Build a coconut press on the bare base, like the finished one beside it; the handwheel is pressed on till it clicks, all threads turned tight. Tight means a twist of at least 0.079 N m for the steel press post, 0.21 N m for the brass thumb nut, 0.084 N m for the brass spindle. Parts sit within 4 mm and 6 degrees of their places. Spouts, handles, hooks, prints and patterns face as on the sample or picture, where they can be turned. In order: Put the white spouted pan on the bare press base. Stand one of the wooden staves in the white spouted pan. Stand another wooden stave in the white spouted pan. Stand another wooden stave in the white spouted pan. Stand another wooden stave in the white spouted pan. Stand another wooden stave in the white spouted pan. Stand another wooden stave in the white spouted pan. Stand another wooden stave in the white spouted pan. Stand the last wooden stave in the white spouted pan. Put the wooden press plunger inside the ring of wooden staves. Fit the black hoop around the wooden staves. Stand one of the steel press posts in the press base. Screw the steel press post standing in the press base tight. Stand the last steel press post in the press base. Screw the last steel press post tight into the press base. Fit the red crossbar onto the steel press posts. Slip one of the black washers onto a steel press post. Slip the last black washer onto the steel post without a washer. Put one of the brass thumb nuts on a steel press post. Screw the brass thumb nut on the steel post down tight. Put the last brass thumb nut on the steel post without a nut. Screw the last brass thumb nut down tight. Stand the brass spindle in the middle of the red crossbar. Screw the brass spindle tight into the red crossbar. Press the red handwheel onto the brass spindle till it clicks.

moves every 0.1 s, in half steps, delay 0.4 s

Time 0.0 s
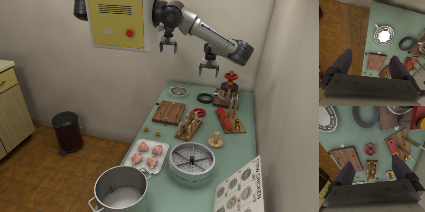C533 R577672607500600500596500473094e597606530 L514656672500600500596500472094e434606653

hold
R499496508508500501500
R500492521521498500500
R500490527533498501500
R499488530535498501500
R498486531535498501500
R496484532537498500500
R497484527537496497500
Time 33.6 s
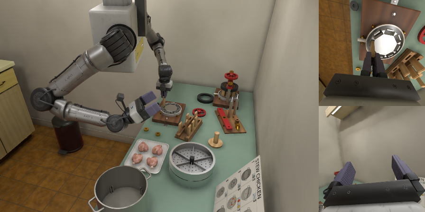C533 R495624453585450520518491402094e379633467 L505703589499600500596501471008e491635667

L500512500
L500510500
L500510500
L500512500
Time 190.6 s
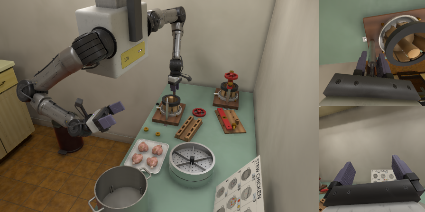C533 R461624431586450490483491402094e356633484 L523701610500600500460500408028e525588657

L500500500499396498500
L500500500499402498473
L500500500500436500500
L500500500500472500500
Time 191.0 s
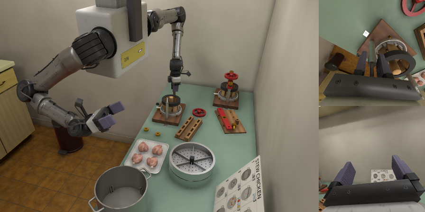C533 R461624431586450490483491402094e356633484 L523701610500600500538500407028e525589657

L500500500500492500500
hold
hold
hold
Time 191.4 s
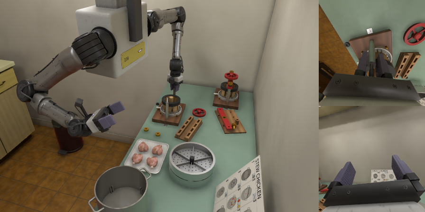C533 R461624431586450490483491402094e356633484 L523701610500600500577500437018e525588657

hold
L500500500500544500500
L500500500500588500500
L500500500500602500500
L500500500500604500500
L500500500500606500500
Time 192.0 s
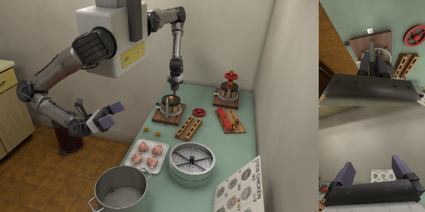C533 R461624431586450490483491402094e356633484 L523701610500600500569500427018e525588657

L500500500500604500500
L500500500500604500500
L500500500500604500500
L500500500500604500500
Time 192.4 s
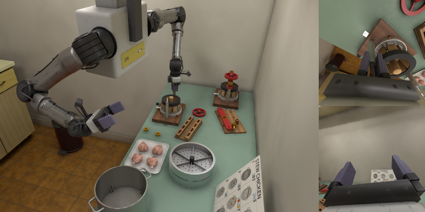C533 R461624431586450490483491402094e356633484 L524701609500600500497500400018e525588657

L500500500500604500500
L501500502500604500500
L501500502502606499500
L501500502502606499500
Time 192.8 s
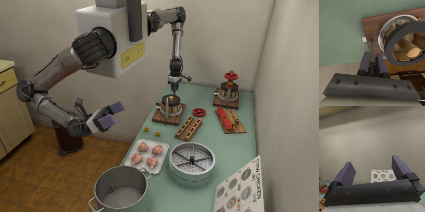C533 R461624431586450490483491402094e356633484 L523701609500600500427500432018e525589657

L501500502502604499500
L501500502502604499500
L501500502502604499500
L501500502502606499500
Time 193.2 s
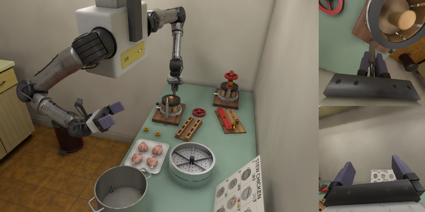C533 R461624431586450490483491402094e356633484 L523701609500600500400500505018e525589657

L501500502502606499500
L501500502500604500500
L503500500500604500500
L503500500500604500500
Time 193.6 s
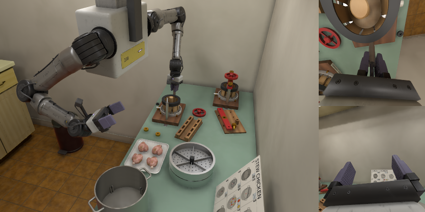C533 R461624431586450490483491402094e356633484 L523701609500600500433500575018e525589657

L503500500500606500500
L503500500500604500500
L503500500500604500500
L503500500500604500500
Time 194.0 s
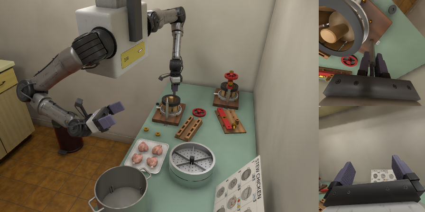C533 R460624431586451490483491402094e356633484 L523701610500600500506500600018e525589657

L503500500500598500510
L502500499500564500500
L502500499500528500500
hold
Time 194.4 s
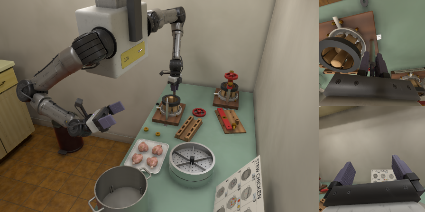C533 R461624431586451490483491402094e356633484 L523701610500600500575500566018e525589657

hold
hold
hold
hold
